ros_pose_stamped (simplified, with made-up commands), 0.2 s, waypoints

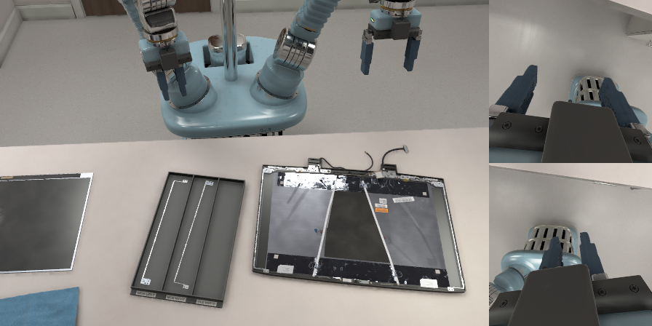R 466 -161 65, 14 4 -99, 23 -97 -1, 28. L 458 321 76, 25 0 -97, -1 -100 0, 90. Camera 1211 -85 716, -62 6 -78, 12 99 -1
right_pose: {position: {x: 0.4659, y: -0.1613, z: 0.0646}, orientation: {x: -0.990, y: -0.116, z: -0.074, w: 0.013}}
right_gripper: {position: 0.0279}
left_pose: {position: {x: 0.4583, y: 0.3206, z: 0.0757}, orientation: {x: 0.992, y: -0.003, z: 0.125, w: 0.001}}
left_gripper: {position: 0.0900}

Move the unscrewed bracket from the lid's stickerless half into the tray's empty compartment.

right_pose: {position: {x: 0.4898, y: -0.1384, z: 0.0619}, orientation: {x: -0.976, y: -0.184, z: -0.114, w: 0.029}}
left_pose: {position: {x: 0.4581, y: 0.3206, z: 0.0758}, orientation: {x: 0.992, y: -0.003, z: 0.125, w: 0.001}}
